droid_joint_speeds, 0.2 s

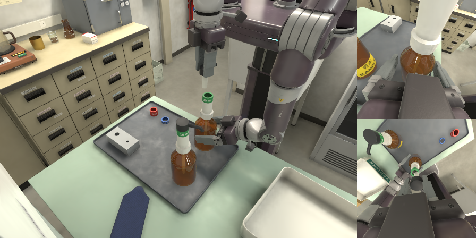R joints -28 17 24 102 0 36 49, 386 -14 313, 1 0 -100, -36 -93 0, 33. L joints 2 67 51 69 -76 -67 -7, 378 1 77, 20 -88 -42, -97 -23 0, 94. Torso joints 885. Base. Camera 840 329 633, -53 -53 -67, -69 73 -3

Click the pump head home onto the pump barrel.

[-0.12, 0.03, 0.01, -0.01, 0.00, -0.02, 0.13, 0.68, 0.00, 0.00, 0.00, 0.00, 0.00, 0.00, 0.00, 0.00, 0.001, 0.000, 0.000, 0.00]
